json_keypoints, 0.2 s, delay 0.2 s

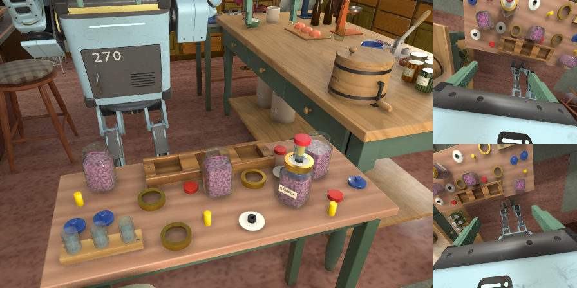R 475 -5 503, 0 0 -100, 0 -100 0, 110. L 476 379 446, 0 0 -100, 0 -100 0, 110. Base. Camera 1286 18 627, -81 22 -54, 26 97 0
{"right": {"points": [474.8, -5.3, 622.9, 475.0, 60.0, 503.0, 475.1, -70.0, 502.8]}, "left": {"points": [475.7, 379.1, 565.5, 476.0, 314.2, 445.5, 475.9, 444.2, 445.6]}, "base": [0.0, 0.0, 0.000]}

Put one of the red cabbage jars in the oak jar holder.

{"right": {"points": [475.7, -2.8, 623.0, 475.8, 62.2, 502.9, 476.0, -67.8, 503.0]}, "left": {"points": [476.7, 381.4, 565.1, 476.9, 316.3, 445.1, 476.8, 446.3, 445.0]}, "base": [28.2, 46.5, 0.003]}
